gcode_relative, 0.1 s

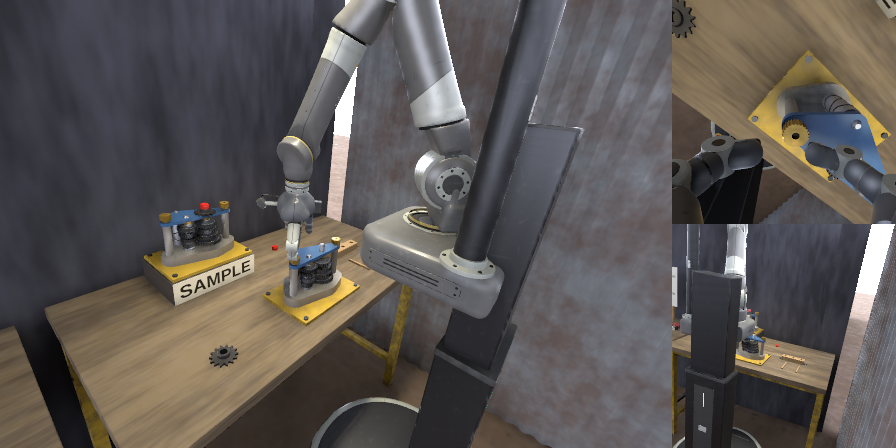R 380 133 194, 0 -1 -100, 64 -77 1, 37, tips 0 -31 158, 30 124 157, 0 29 160, -30 125 157. Base. Camera -159 665 589, 56 -74 -37, -77 -63 9

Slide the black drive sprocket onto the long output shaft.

G91 G1 X-1.9 Y26.1 Z-10.1 A-0.1 B0.0 C1.8 S37.7
